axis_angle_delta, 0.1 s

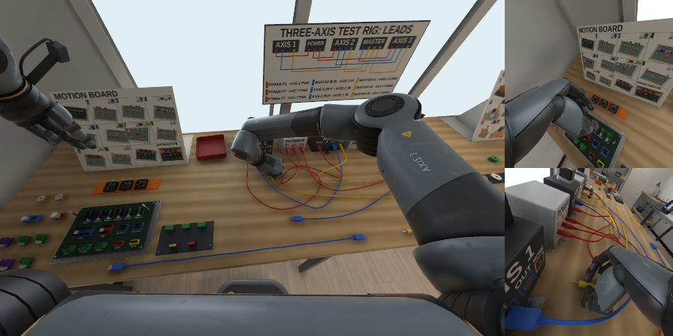R 553 -74 1, 26 1 -97, -15 -99 -5, 1, tips 17 30 108, 24 50 110, 6 45 63, -14 43 57. L 421 402 284, -1 -25 -97, -41 -88 23, 20, tips 16 -28 124, 25 -65 124, 6 -65 124, -13 -41 66. Base. Camera 125 1 558, 62 0 -78, 1 -100 0

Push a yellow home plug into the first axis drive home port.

right position: 0.0 0.0 -0.4; rotation: -0.26 0.87 0.41 0.1; gripper: 0.4; thumb: 0.0 -0.2 0.0; index: 0.0 0.3 0.1; middle: 0.0 0.0 0.0; ring: 0.0 -0.1 0.0
left position: 0.1 0.0 0.0; rotation: -0.09 1.00 0.03 0.1; thumb: 0.0 0.0 0.0; index: 0.0 -0.1 0.0; middle: 0.0 -0.1 0.0; ring: 0.0 0.0 0.0
base: 0.0 0.0 0.0
